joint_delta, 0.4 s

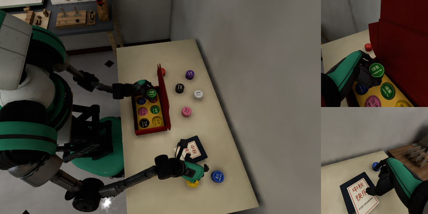R joints 32 33 -5 98 22 -72 64, 634 -338 142, 38 37 -85, 71 -70 2, 45, tips 15 6 124, 15 88 126, 7 43 74, -10 40 66, -21 39 59. L joints 21 3 -40 117 -36 -104 105, 493 66 106, 53 -20 -82, -36 -93 0, 33, tips 15 -14 124, 15 -79 125, 6 -45 62, -10 -42 56, -22 -41 51. Torso joints 237. Base. Camera 455 -387 854, 9 43 -90, 98 -19 1

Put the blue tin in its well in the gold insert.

R618456474224474647467499t500500500i500500500m500499499r500500500l499500499 L531458450420493506550485t501485498i501515498m500500500r500500500l500500500 B500500500
